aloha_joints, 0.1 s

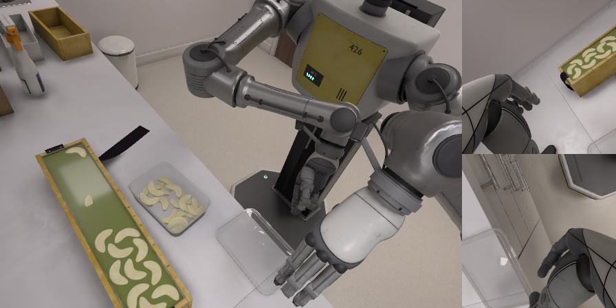R joints 84 5 -70 106 -133 93 81, 448 220 64, 82 48 -32, -26 -18 -95, 12, tips 16 31 122, 18 71 123, 7 47 80, -11 44 71. L joints 47 64 -18 128 62 -102 55, 594 320 208, 0 0 -100, -100 0 0, 104, tips 9 10 133, 25 -112 135, 7 -113 135, -11 -113 131. Torso joints 692. Camera 856 344 632, -51 -45 -74, -76 63 14
[0.824, 1.116, -0.310, 2.238, 1.085, -1.780, 0.957, 1.00, 0.009, 0.010, 0.133, 0.025, -0.112, 0.135, 0.007, -0.113, 0.135, -0.011, -0.113, 0.131, 1.459, 0.094, -1.227, 1.857, -2.313, 1.624, 1.412, 0.11, 0.016, 0.031, 0.122, 0.018, 0.071, 0.123, 0.007, 0.047, 0.080, -0.011, 0.044, 0.071, 0.692]

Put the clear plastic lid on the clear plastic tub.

[0.823, 1.116, -0.310, 2.238, 1.086, -1.780, 0.957, 1.00, 0.009, 0.010, 0.133, 0.025, -0.112, 0.135, 0.007, -0.113, 0.135, -0.011, -0.113, 0.131, 1.403, 0.095, -1.334, 1.885, -2.524, 1.561, 1.496, 0.11, 0.017, 0.031, 0.122, 0.018, 0.070, 0.123, 0.007, 0.046, 0.080, -0.010, 0.044, 0.071, 0.692]
